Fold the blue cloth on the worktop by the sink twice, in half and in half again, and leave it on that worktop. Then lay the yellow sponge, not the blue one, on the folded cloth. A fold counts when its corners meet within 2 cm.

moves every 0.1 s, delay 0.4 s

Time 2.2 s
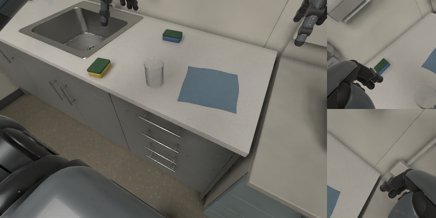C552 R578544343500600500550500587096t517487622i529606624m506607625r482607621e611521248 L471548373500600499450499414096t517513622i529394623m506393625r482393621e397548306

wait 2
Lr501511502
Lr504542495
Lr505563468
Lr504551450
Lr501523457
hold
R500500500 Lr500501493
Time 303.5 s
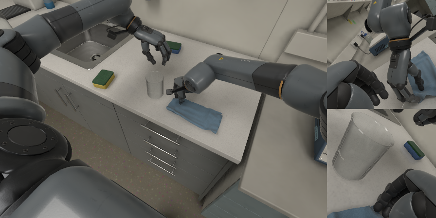C552 R517631369500600500480500598015t516528624i525560625m506561625r487541567e570544282 L496599389523597494406524526027t517475624i526431625m506431625r487460566e419550327

R501504501t501507499i499494499m500495500
Rm500495500
Rt501501500i500497499m500497500
Rt502512496i499493497m500495497r500500498
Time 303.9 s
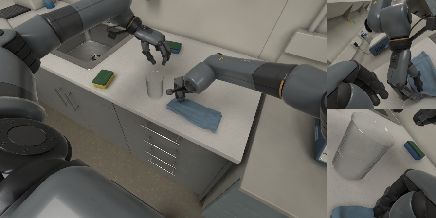C552 R517631369500600500480500598001t516535624i524552625m506553624r487541567e571544282 L496599388523597493406524525027t517475624i526431625m506431625r487460566e419550326

R500504500t503522491i499488495m500491494r500500497
Rt504529487i499484493m500488492
Rr500500497
Rr500500497
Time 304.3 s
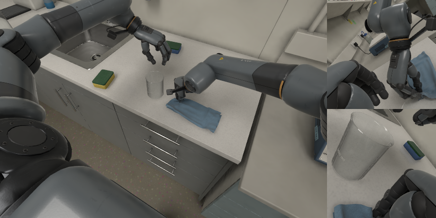C552 R517631369500600500480500598000t516537624i524551625m506550624r487541566e571544282 L496599388523597494406524525027t517475624i526431625m506431625r487460566e419550326

Rr500500497
Rr500500497
Rr500500497
R500502500
R500500499r500501497
R500496498
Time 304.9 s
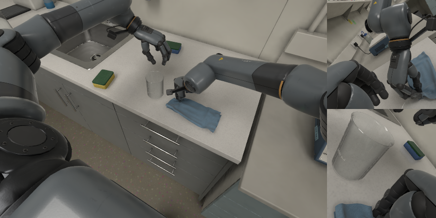C552 R517631369500600500480500598000t516538623i524551625m506549624r487541561e570544282 L496599388523597494406524526027t517475624i526431625m506431625r487460566e419550326

R500492497
R500490497r500501499
R501490498
R500492498
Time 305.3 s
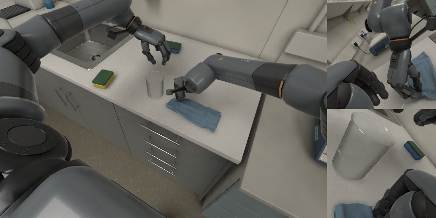C552 R517631368500600500480500598000t516538623i524551625m506549624r487541558e571543281 L496599388523597493406524525027t517475624i526431625m506431625r487460566e419550326

R500494499
R500496499
hold
hold
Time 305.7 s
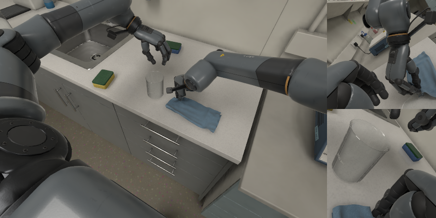C552 R517627367500600500480500598000t516538623i524551625m506549624r486543556e572540281 L496599388523597493406524525027t517475624i526431625m506431625r487460566e419550326

R500500500
hold
hold
R500501502
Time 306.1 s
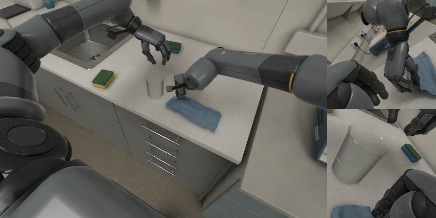C552 R517626367500600500480500598000t516538623i524551625m506549624r486543556e572539281 L496599388523597493406524525027t517475624i526431625m506431625r487460566e419550326

R500503505
R499507505
R499509503
R500508500
R501505499
hold
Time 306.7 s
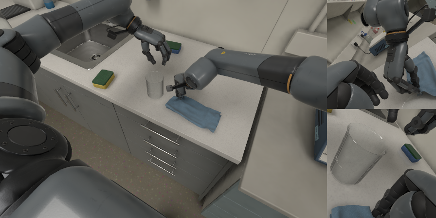C552 R517627369500600500480500598000t516538623i524551625m506549624r486543556e571542281 L496599388523597493406524525027t517475624i526431625m506431625r487460566e419550326

R500501499
hold
hold
hold
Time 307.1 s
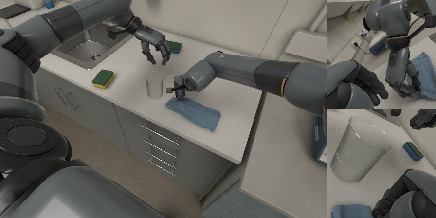C552 R517630369500600500480500598000t516538623i524551625m506549624r486543556e571543281 L496599388523597493406524525027t517475624i526431625m506431625r487460566e419550326

R501502499
R501505499
R501505499
R500504499
hold
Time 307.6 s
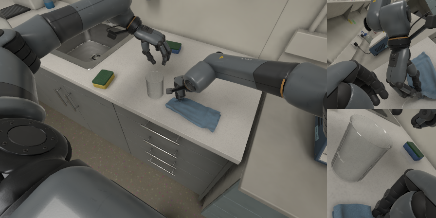C552 R517631369500600500480500598000t516538623i524551625m506549624r486543556e571544281 L496599388523597493406524525027t517475624i526431625m506431625r487460566e419550326

hold
hold
Rt505528488i500505501m500506500
hold
Ri500505501m500506500
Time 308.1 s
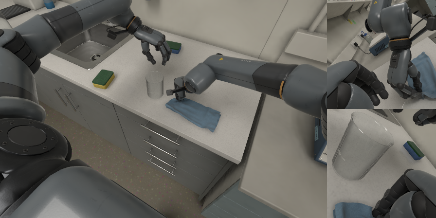C552 R517631369500600500480500598000t516538623i524551625m506549624r486543556e571544281 L496599388523597494406524525027t517475624i526431625m506431625r487460566e419550326

Ri500505501m500506500
Ri500505500m500506499
Ri500505500m500506499
Ri500505500m500506499
Ri501505500m500507500
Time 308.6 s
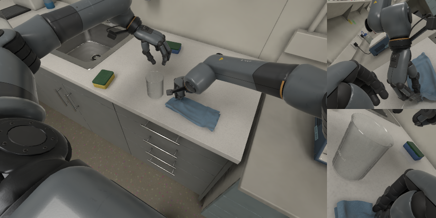C552 R517631369499600501480499598000t517551620i525562627m506560625r486543556e571544282 L496599389523597494406524526027t517475624i526431625m506431625r487460566e419551327

Ri501505500m500508500
Ri501505500m500508501
Ri501505499m500508500
Ri501505499m500508500
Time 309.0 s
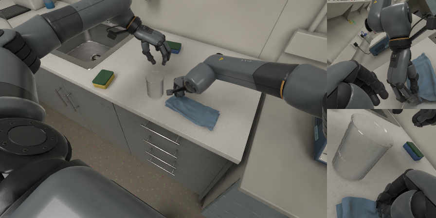C552 R517631369499600501480499598000t519561615i525569627m506568624r486543556e571544282 L496599389523597494406524526027t517475624i526431625m506431625r487460566e419551327

Ri501505499m500506500
Ri501505499m500504500
Ri501506499
Rt495477510i500499499m500493500
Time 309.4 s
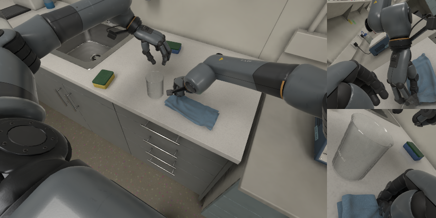C552 R517631369499600501480499598000t520564613i526572626m506578624r486543556e571544282 L496599388523597494406524526027t517475624i526431625m506431625r487460566e419550326

Rt496482508i500498500
Rt496483506
Rt497485503
Rt497484503
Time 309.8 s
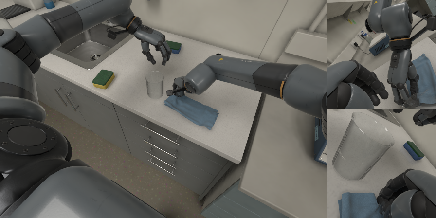C552 R517632369500600501480499598000t520562614i526575624m506581625r486543556e571544281 L496599388523597493406524525027t517475624i526431625m506431625r487460566e419550326

Rt497483502
Rt498488501
hold
hold
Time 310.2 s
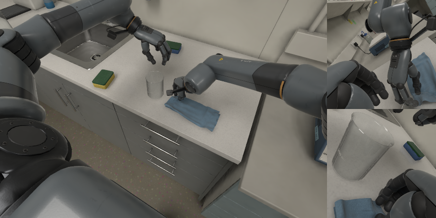C552 R517631369500600501480499598019t515538622i526574625m506575624r486543556e571544281 L496599388523597493406524525027t517475624i526431625m506431625r487460566e419550326

hold
R501490498t504493501m500498500r500498507
R504478495t505492501
R513472486500504500500t503494501m500499500
R521473475500508500500t501498500r500500505
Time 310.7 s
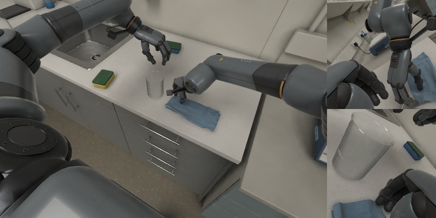C552 R517631369500600501480499598030t513527623i526574625m506575624r486543556e571544281 L496599388523597493406524525027t517475624i526431625m506431625r487460566e419550326

R527474468499510500500 L501499498
R529477464499511500500 L502499498
R531479463499511500500 L503500496
R530481463499510500500 L505500493
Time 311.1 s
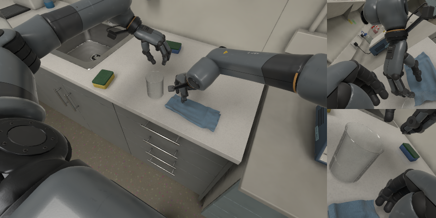C552 R521623364500600501484499599036t517520624i526573625m506573624r487541563e577531278 L496599388523597493406524525027t517475624i526431625m506431625r487460566e419550326

R531486462499510500500e517469475 L507500492501499502500
R532490461499510500500 L509500491501498505500
R533492460499510499500 L510500489501497505500
R533494460499510499500 L512500487501497505500
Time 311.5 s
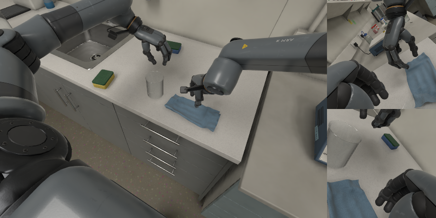C552 R534613349500600500500500600036t517520623i526573625m506573624r487541567e587514268 L497599387523597493406524525027t517475624i526431625m506431625r487460566e418550326

R533494460499509500500 L513500486501498505500
R533493460499509500500 L514500486501498505500
R533493460499509500500 L515500485502498505500
R532494460499509499500e517490461 L514500485502498505500
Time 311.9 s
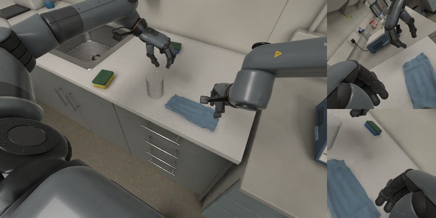C552 R548608332500600500515500599036t517520623i526573625m506573624r487541567e595504256 L501599383517598495404518522027t517475624i526431625m506431625r487460566e416548325

R533494460499509499500e516492457 L513500485501498505500
R533493460500509500500e517496452 L513500486501497504500
R532494461499509500500e521506447 L513501486501497504500
R531494463499509499500e525521441 L513500486501498504500
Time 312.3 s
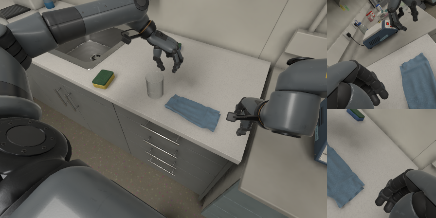C552 R562605314499600500528500596036t517520623i526573625m506573624r487541567e604499239 L507600377509600498402510520027t517475624i526431625m506431625r487460566e416546325

R527496467499508499500e521526443 L512500488501499504500
R521497474499506500500e512522453 L510500491501499503500
R511498486e505513473 L505500495500499502500
hold
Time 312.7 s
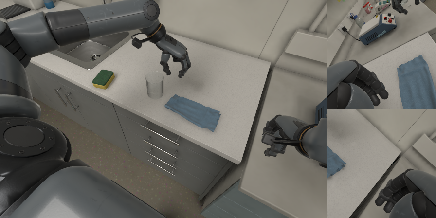C552 R576602297500600500541500591036t517520623i526573625m506573624r487541567e614503215 L513600370502600499401502516027t517475624i526431625m506431625r487460566e417545325

hold
R500500501
R501500500
hold
